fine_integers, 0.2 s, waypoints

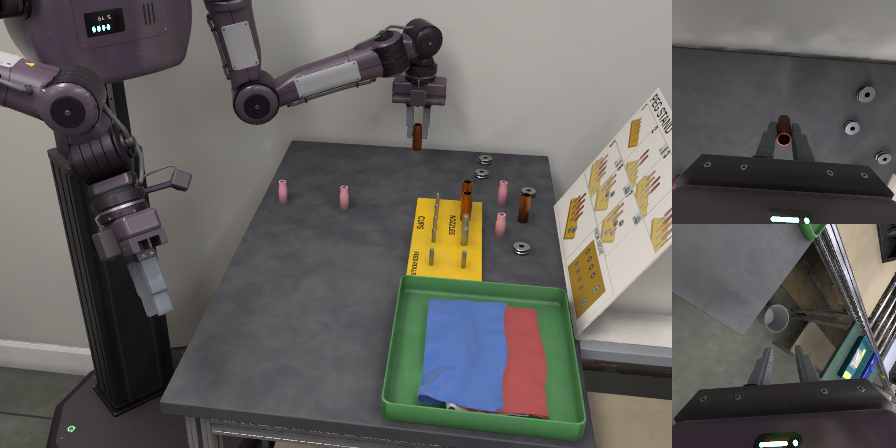R 574 -193 1003, 53 0 -85, 85 0 53, 31. L 242 586 916, 0 1 -100, 75 66 0, 20. Base. Camera 1357 -510 1604, -68 53 -51, 62 79 -1
57399,-19262,100316,19026,19037,5430,3132,24234,58582,91613,-12853,-28588,-69,2046,0,0,0

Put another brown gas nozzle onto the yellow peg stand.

57398,-19247,100315,19036,19038,5448,3132,24323,58534,94000,-12839,-28677,-118,1682,8,-27,2
